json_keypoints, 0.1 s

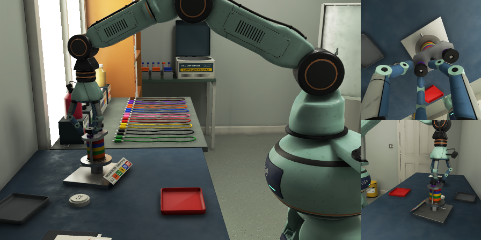R 637 -143 173, 0 -1 -100, -96 -27 1, 36, tips 0 -26 146, 23 13 147, -23 13 146. Base. Camera 416 1029 516, -5 -96 -26, -100 5 0
{"arm": {"points": [637.3, -142.1, 293.4, 664.0, -135.4, 173.3, 609.6, -150.5, 173.6], "thumb": [0.0, -26.5, 146.3], "index": [22.8, 12.9, 146.7], "middle": [-22.6, 12.8, 146.1]}, "base": [0.0, 0.0, 0.000]}

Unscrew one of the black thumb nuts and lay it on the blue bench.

{"arm": {"points": [637.2, -141.8, 293.7, 664.0, -135.4, 173.5, 609.6, -150.1, 173.8], "thumb": [0.0, -26.6, 146.3], "index": [23.2, 13.3, 147.1], "middle": [-22.5, 13.7, 146.0]}, "base": [-0.1, 0.0, 0.000]}
